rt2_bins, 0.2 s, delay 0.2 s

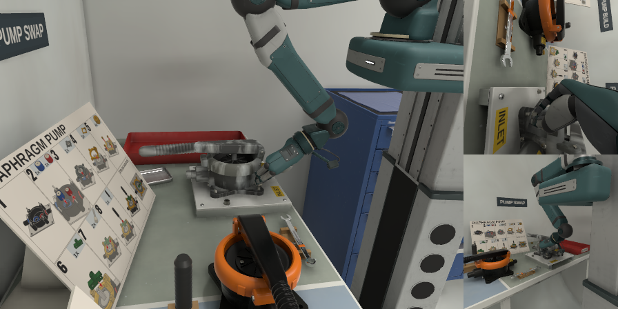R 346 13 70, 45 -42 -79, 72 70 4, 2, tips 15 35 124, 16 58 125, 7 45 63. Base. Camera 455 800 478, -3 -92 -39, -100 2 4

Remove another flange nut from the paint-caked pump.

0 133 142 123 128 128 140 255 128 128 128 128 128 128 128 128 128 128 128 128
